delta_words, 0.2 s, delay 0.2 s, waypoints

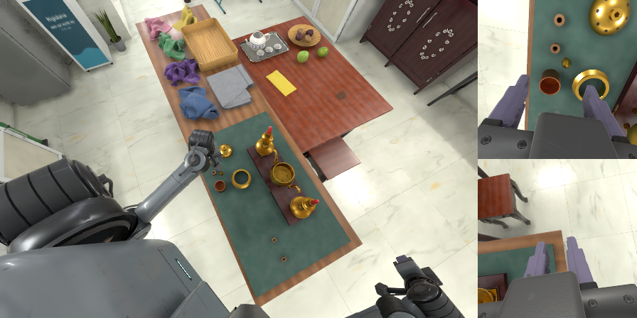R 531 662 -101, 50 82 26, 46 0 -89, 26. L -126 771 290, 0 100 0, 91 0 41, 72. Base. Camera 978, 0 93 37, 100 0 0

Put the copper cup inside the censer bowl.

R right 1 tipaway 0 L right 1 ccw 1 B491500526
